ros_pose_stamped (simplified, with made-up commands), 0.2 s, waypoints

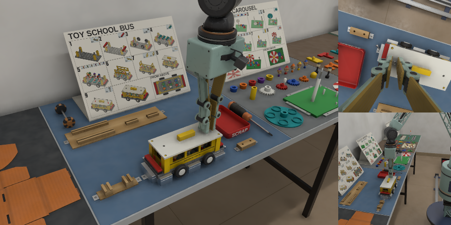R 412 -553 108, 0 0 -100, 98 18 0, 13. Base. Camera 860 -19 579, -44 -72 -54, -86 51 2
pose: {position: {x: 0.4117, y: -0.5533, z: 0.1083}, orientation: {x: 0.641, y: 0.768, z: 0.000, w: 0.003}}
gripper: {position: 0.0126}
base: {forward: 0.0000, left: 0.0000, turn_left: 0.000}

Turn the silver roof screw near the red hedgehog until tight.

pose: {position: {x: 0.4116, y: -0.5534, z: 0.1085}, orientation: {x: 0.557, y: 0.830, z: 0.000, w: 0.003}}
